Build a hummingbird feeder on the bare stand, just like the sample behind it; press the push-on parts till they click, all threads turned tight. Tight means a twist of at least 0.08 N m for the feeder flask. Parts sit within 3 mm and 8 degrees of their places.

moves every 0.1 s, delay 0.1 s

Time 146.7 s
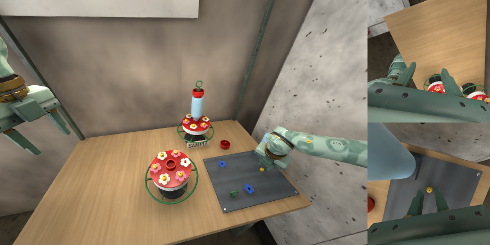C538 R593630331520597516565500424026e627550272 L416563304500600500531500595059e369530253 E500538

R499511500
R499517500
R499517500
R500512499
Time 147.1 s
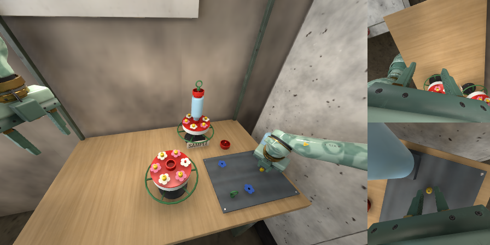C538 R593634331520597516565500424026e627552273 L416563304500600500531499595059e369530253 E500538

hold
hold
R500499500
R500499500500500500474
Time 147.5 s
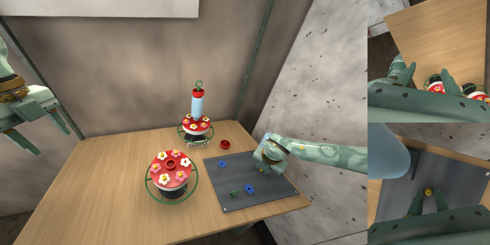C538 R593638331520597516565500424026e626554273 L416563304500600500531499595059e369530253 E500538

hold
R500500500
hold
R498493499
